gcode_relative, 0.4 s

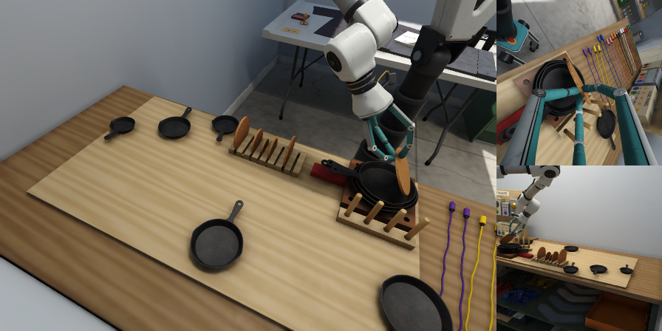R 353 -346 166, 39 54 -75, 92 -21 33, 1, tips 0 -4 198, 10 6 199, -4 2 198. Base. Camera 715 -824 596, -66 18 -73, 20 98 6

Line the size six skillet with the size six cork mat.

G91 G1 X-0.4 Y1.4 Z-1.9 A-0.1 B-0.3 C0.3 S11.6
